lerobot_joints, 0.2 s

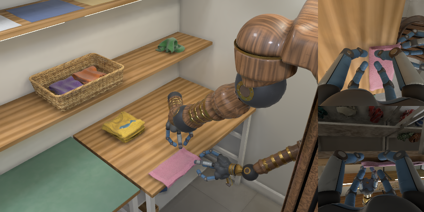R joints -45 -22 5 75 -115 -33 87, 495 -106 -4, 94 14 -31, 12 73 68, 65, tips 0 -42 179, 42 0 179, 0 42 179, -42 0 179. L joints -10 43 -56 42 42 -79 89, 647 -105 56, -14 0 -99, -70 -71 10, 35, tips 0 27 179, 27 0 179, 0 -27 179, -27 0 179. Torso joints 580. Base. Camera -220 915 1196, 59 -59 -55, -72 -70 -3
{"right_j1.pos": -45.3, "right_j2.pos": -22.1, "right_j3.pos": 4.9, "right_j4.pos": 74.8, "right_j5.pos": -114.6, "right_j6.pos": -33.3, "right_j7.pos": 86.9, "right_grip.pos": 33, "right_thumb_x.pos": 0.0, "right_thumb_y.pos": -42.1, "right_thumb_z.pos": 178.9, "right_index_x.pos": 42.1, "right_index_y.pos": -0.2, "right_index_z.pos": 178.8, "right_middle_x.pos": 0.3, "right_middle_y.pos": 42.3, "right_middle_z.pos": 179.0, "right_ring_x.pos": -42.5, "right_ring_y.pos": 0.2, "right_ring_z.pos": 179.0, "left_j1.pos": -9.7, "left_j2.pos": 43.3, "left_j3.pos": -56.0, "left_j4.pos": 42.0, "left_j5.pos": 42.1, "left_j6.pos": -79.0, "left_j7.pos": 88.8, "left_grip.pos": 18, "left_thumb_x.pos": 0.0, "left_thumb_y.pos": 27.4, "left_thumb_z.pos": 179.0, "left_index_x.pos": 27.1, "left_index_y.pos": -0.1, "left_index_z.pos": 179.0, "left_middle_x.pos": 0.2, "left_middle_y.pos": -27.1, "left_middle_z.pos": 178.6, "left_ring_x.pos": -27.1, "left_ring_y.pos": 0.1, "left_ring_z.pos": 178.9, "t1.pos": 579.8, "forward.pos": 0.0, "left.pos": 0.0, "turn_left.pos": 0.0}

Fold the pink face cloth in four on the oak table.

{"right_j1.pos": -45.5, "right_j2.pos": -21.3, "right_j3.pos": 5.8, "right_j4.pos": 74.3, "right_j5.pos": -114.8, "right_j6.pos": -32.6, "right_j7.pos": 86.9, "right_grip.pos": 33, "right_thumb_x.pos": 0.0, "right_thumb_y.pos": -42.2, "right_thumb_z.pos": 178.9, "right_index_x.pos": 42.2, "right_index_y.pos": -0.2, "right_index_z.pos": 178.7, "right_middle_x.pos": 0.3, "right_middle_y.pos": 42.4, "right_middle_z.pos": 178.9, "right_ring_x.pos": -42.6, "right_ring_y.pos": 0.2, "right_ring_z.pos": 178.9, "left_j1.pos": -9.7, "left_j2.pos": 43.2, "left_j3.pos": -56.0, "left_j4.pos": 42.0, "left_j5.pos": 42.1, "left_j6.pos": -79.0, "left_j7.pos": 88.8, "left_grip.pos": 18, "left_thumb_x.pos": 0.0, "left_thumb_y.pos": 27.8, "left_thumb_z.pos": 179.0, "left_index_x.pos": 27.7, "left_index_y.pos": 0.0, "left_index_z.pos": 179.0, "left_middle_x.pos": 0.2, "left_middle_y.pos": -26.8, "left_middle_z.pos": 178.6, "left_ring_x.pos": -27.6, "left_ring_y.pos": 0.1, "left_ring_z.pos": 178.9, "t1.pos": 579.8, "forward.pos": -0.3, "left.pos": 0.0, "turn_left.pos": 0.0}
